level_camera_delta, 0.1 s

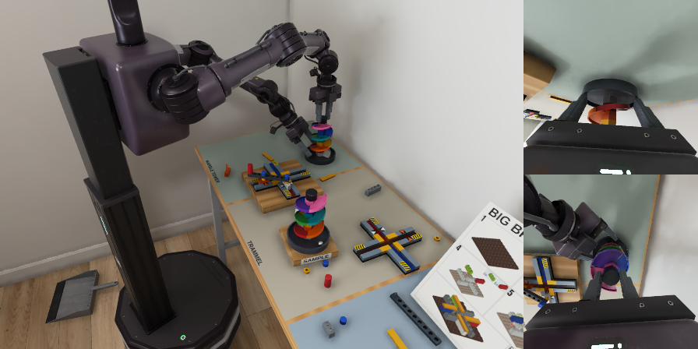R 218 621 1201, 0 100 0, 87 0 49, 31. L 184 761 1214, 61 76 -23, 35 0 94, 85. Base. Camera 797, -1 59 81, 100 2 0

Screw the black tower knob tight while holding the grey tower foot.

R501501500500549500494 L499508500501500501500 B500500500
